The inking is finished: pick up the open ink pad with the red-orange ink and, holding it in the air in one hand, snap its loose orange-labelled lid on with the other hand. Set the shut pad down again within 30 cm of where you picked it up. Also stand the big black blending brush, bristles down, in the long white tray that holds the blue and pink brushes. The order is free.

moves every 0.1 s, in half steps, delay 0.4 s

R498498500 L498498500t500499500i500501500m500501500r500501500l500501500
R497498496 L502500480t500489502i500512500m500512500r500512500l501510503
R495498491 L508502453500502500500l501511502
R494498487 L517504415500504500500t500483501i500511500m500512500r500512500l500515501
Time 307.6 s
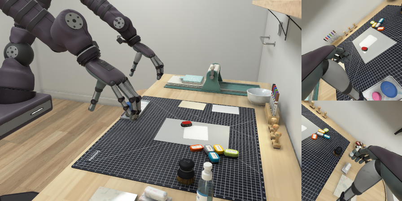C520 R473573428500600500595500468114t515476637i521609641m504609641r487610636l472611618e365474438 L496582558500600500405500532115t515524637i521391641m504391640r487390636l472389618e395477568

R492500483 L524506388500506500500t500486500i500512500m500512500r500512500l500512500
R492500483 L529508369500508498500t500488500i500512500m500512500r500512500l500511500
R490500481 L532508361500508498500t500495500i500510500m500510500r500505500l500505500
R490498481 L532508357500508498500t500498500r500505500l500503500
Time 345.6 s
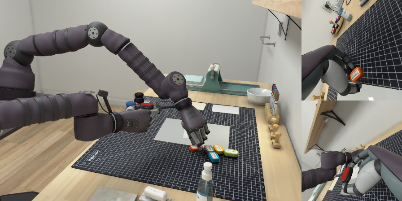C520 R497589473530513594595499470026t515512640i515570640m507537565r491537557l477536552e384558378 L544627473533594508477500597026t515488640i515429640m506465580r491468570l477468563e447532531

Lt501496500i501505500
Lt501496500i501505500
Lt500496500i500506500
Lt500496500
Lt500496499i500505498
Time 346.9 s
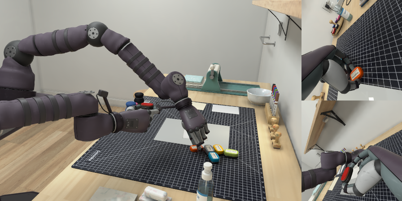C520 R497589473530513594595499470026t515512640i515570640m507537565r491537557l477536552e384558378 L544626473533594508476500597013t515479639i516437641m506465576r491468566l477467559e447532531

L478388511498510500500t501492498i501510497m500499496r500499497l500499497e476428517
Rt503526495 L457382521498516500500r500499497e467414536
L433384532498522500500m500499498l500499498e459404557
L419392538498528500500t501489498i502512497m500498498r500498498e450402564
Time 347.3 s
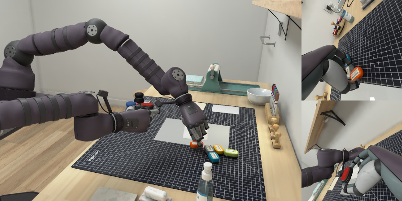C520 R497589473530513594595499470026t515512640i515570640m507537565r491537557l477536552e384558378 L544621473533594508477500597013t515479639i515437640m507465570r491466561l477466555e446529531

L406400543498530500500t501487498i502514496e445406570
L398408546498532500500t501484497i502515495e441412571
L391414547498534502500t501482497i502517494e435420568
L388418544498536502500t501481496i502519493e432426562
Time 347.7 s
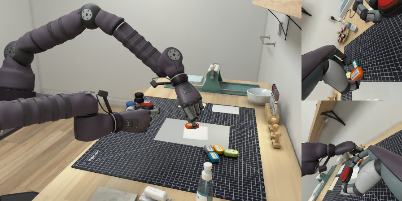C520 R497589473530513595595499470027t516512640i515570640m507537565r491537557l477536552e384558378 L537602476534594504486501599015t515480639i514437640m507464567r491465558l477465552e441516535

L384422538498536502500t501480495i502520492e430432556
L384430522498536502500
L395452489498534502500
L411476455498528502500
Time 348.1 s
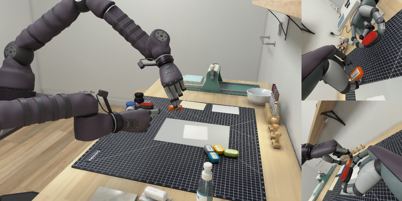C520 R497589473530513595595499470027t516512640i515570640m507537565r491537557l477536552e384558378 L522588483535594496504502600015t515479640i515438641m506462565r491463557l477465552e432500547

L438498436500520502500
L458508436500514500500t501483496i502517494
L475510457t501489498i502511497
L487504476500504500500t500491498i501509497
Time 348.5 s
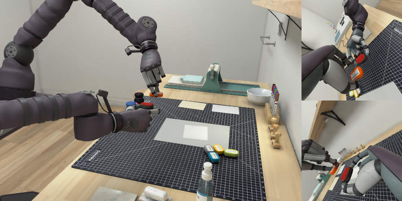C520 R497588473530513595595499470027t516512640i515570640m507537565r491537557l477536552e384558378 L504577485534593488523504597015t515479640i515438640m506462565r491463557l477465552e420490556

hold
hold
hold
L500508500502502502500
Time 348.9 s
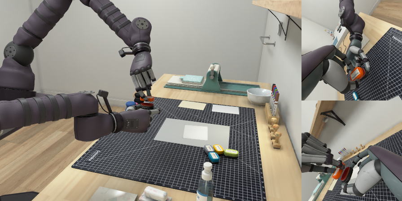C520 R497589473530513594595499470027t516512640i515570640m507537565r491537557l477536552e384558378 L497579475533593486530504595015t515480640i515437641m506462565r491463557l477465552e420489553

L502516498503504504500
L502522498
L500520498
L498518500
L498516500
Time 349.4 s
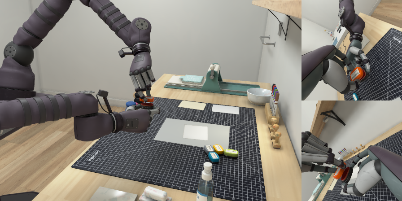C520 R497589473530513594595499470027t516512640i515570640m507537565r491537557l477536552e384558378 L497579475532594486531504595016t515480639i514437640m506462565r491463557l477465552e420489553

L498516500
L498516500
L498518500t501489498i502510497
L498520500t501487498i502512497
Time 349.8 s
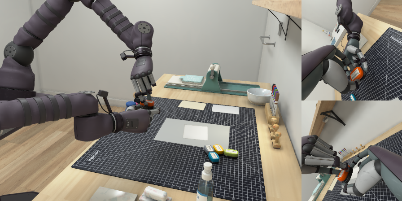C520 R497589473530513594595499470027t516512640i515570640m507537565r491537557l477536552e384558378 L498582475530594487532503595016t515480639i514437640m506462565r491463557l477465552e422491551

L496520501t501485497i502514496
L496520501t501483497i502516495
L498518502t501481496i502518494
L498514502t502479495i503519493
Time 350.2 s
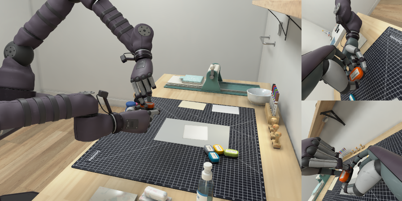C520 R497589473530513594595499470026t514512639i515570640m507537565r491537557l477536552e384558378 L498584474530594487532503595016t514480639i514438640m506462565r491463557l477465552e423491551

Rt508526495 L498504502
L498494502e503504504
hold
L498498502
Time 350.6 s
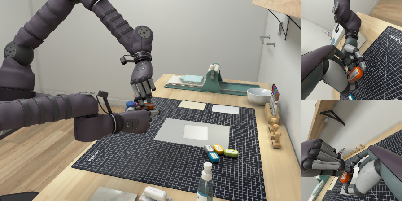C520 R497589473530513594595499470026t511512639i515570640m507537565r491537557l477536552e384558378 L497586474531594487532503595015t514480639i515438640m506462565r491463557l477465552e424492551

hold
hold
hold
Rt502513498i501486496 L496504501t503480495
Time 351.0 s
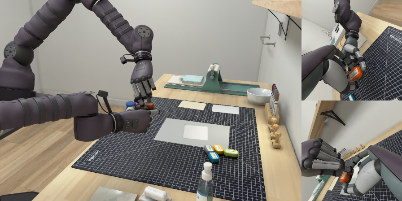C520 R497589473530513594595499470026t514512640i515570640m507537565r491537557l477536552e384558378 L498585474531594487532503595015t514479639i516438640m506462565r491463557l477465552e423492552

Rt499500500i500500501
Rt500498500i500502500
Rt501497500i501504500
Rt501494500i500508499m500499504r500498503l500499502 Lt503483497i501516495
Rt501494500m500498508r500498506l500498505 Lt503489498i500510497
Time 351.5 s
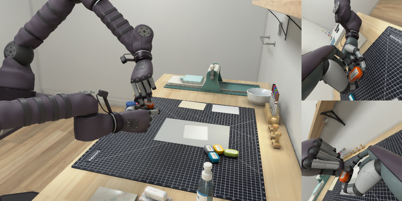C520 R497589473530513594595499470027t515512640i515570640m507537565r491537557l477536552e384558378 L498585474531594487532503595015t514479639i516438640m506462565r491463557l477465552e424492552

Rt501497500i500504500m500497509r500498506l500498505 Lt502491499i500508498
Rt500501500m500499509r500499507l500499506
R494498483t500491500i500510500m500500506r500498506l501498505
R484492454t500491500i500510500m500501504r500498505l501498504 Li501509497
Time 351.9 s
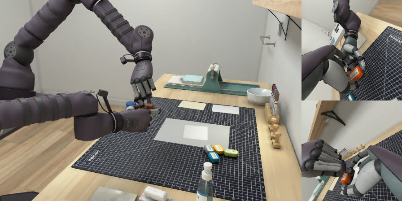C520 R497588473530513594595499470033t515507640i515575641m507537566r491536558l477536552e384558378 L497586474530594487532503595015t515479639i516438640m506462565r491463557l477465552e424492552

R472486418r500499503l501499503 L503500510
R461480390m500500501 L508502529
R460476384m500500501l500500501 L522514551
R461474392 L537528571
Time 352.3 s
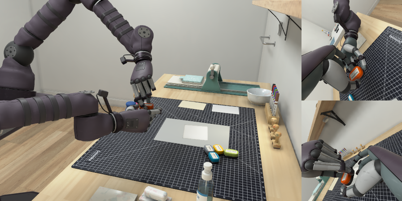C520 R497589472530513595595499470040t515503640i515581641m507535578r491533567l477533560e383558378 L497586474530594487532503595016t516480640i515437641m506462565r491463557l477465552e424492552

R470480418 L554546581
R480486451 L568560585
L577574580
L581582577e561582512
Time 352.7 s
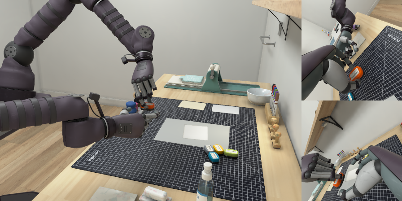C520 R493586457531513594595499469051t515495640i515589640m507535579r491532570l478532563e373557371 L499586478530594487532503595016t516480640i515437641m506462565r491463557l477465552e424492553

R498498500 L580588571
L575596564
L560598552
L540596535t500490498
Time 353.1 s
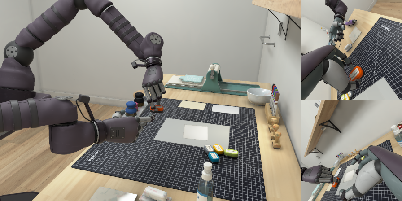C520 R489584447530513594595499470052t515495640i515589640m507535580r491532570l478532563e365556367 L509595491530594487532503595016t516480640i515437641m506462565r491463557l477465552e430499556

L522584521t499488498i501511497
R498498500 L509570509500498500500t499490498i501509497
L501552504
L498538502
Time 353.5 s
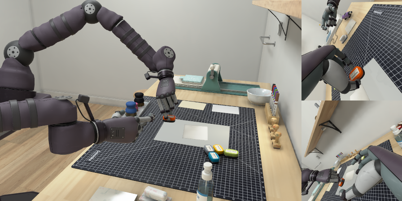C520 R489584447530513594595499470052t515495640i515589640m507535580r491532570l478532563e365556367 L522610501530595487532503595016t516480640i515437641m506462565r491463557l477465552e439514557

L498524502t500495499i500505499e509524505
L498512500t501500500i500500501
L498506500t500502500i500498500
Lt500504500i500496500
